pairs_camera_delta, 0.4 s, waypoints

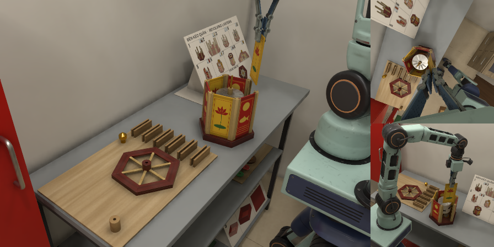R 235 -275 1020, -5 84 54, 99 -1 11, 4. Base. Camera 1501, 4 -84 -55

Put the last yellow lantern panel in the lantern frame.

position x=+2 y=+10 z=+7 rotation rx=+0.2 ry=+0.2 rz=-0.1 grip=-4 | base forward=+0 left=+0 turn_left=+0.0
